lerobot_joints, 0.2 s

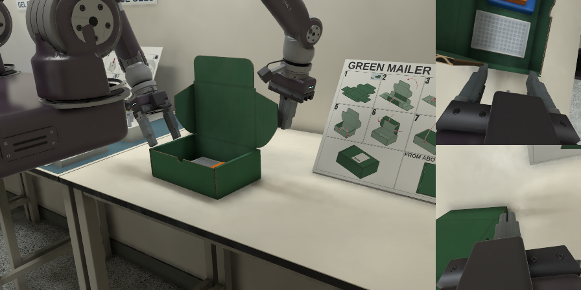R joints 4 55 20 58 19 49 -16, 579 -167 144, 1 25 -97, -1 -97 -25, 2. L joints 7 38 47 73 50 38 -141, 450 131 89, -1 -47 -88, -100 0 1, 70. Torso joints 859. Base. Camera -275 -795 448, 67 67 -32, 69 -72 -6
{"right_j1.pos": 3.7, "right_j2.pos": 55.1, "right_j3.pos": 19.6, "right_j4.pos": 58.1, "right_j5.pos": 19.1, "right_j6.pos": 48.9, "right_j7.pos": -15.8, "right_grip.pos": 2, "left_j1.pos": 6.9, "left_j2.pos": 38.1, "left_j3.pos": 47.2, "left_j4.pos": 72.7, "left_j5.pos": 49.9, "left_j6.pos": 37.6, "left_j7.pos": -141.3, "left_grip.pos": 74, "t1.pos": 858.6, "forward.pos": 0.0, "left.pos": 0.0, "turn_left.pos": 0.0}

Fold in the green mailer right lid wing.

{"right_j1.pos": 4.4, "right_j2.pos": 52.0, "right_j3.pos": 21.9, "right_j4.pos": 61.6, "right_j5.pos": 19.8, "right_j6.pos": 46.6, "right_j7.pos": -17.6, "right_grip.pos": 6, "left_j1.pos": 7.0, "left_j2.pos": 39.3, "left_j3.pos": 47.6, "left_j4.pos": 71.6, "left_j5.pos": 50.5, "left_j6.pos": 37.2, "left_j7.pos": -142.0, "left_grip.pos": 74, "t1.pos": 858.6, "forward.pos": 0.0, "left.pos": 0.0, "turn_left.pos": 0.0}
